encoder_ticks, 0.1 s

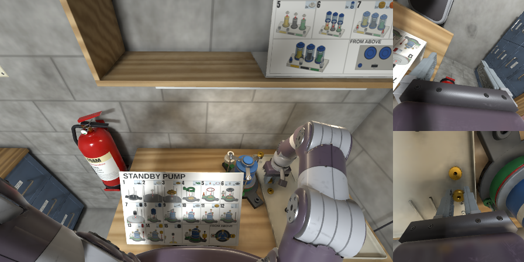R joints 21 33 33 83 1 30 -22, 453 -336 41, 2 0 -100, -1 100 0, 26. L joints 69 -11 25 134 0 32 -52, 137 386 178, 0 -1 -100, -30 95 -1, 94. Torso joints 768. Base. Camera 24 1 769, 72 1 -69, 1 -100 0
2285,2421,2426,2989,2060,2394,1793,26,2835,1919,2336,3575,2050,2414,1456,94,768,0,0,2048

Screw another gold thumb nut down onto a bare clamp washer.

2285,2370,2405,3011,2059,2447,1795,0,2835,1919,2336,3575,2051,2414,1456,94,768,0,0,2048
